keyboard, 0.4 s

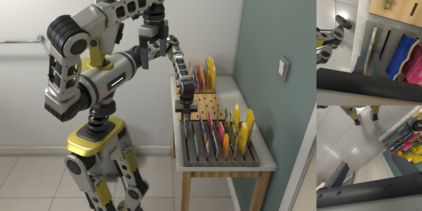R -16 369 874, 0 100 0, 48 0 88, 110. L 133 848 1174, 0 100 0, 100 0 0, 19. Base. Camera 927, -1 54 84, 100 1 0

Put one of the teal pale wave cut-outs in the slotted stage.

L> f15
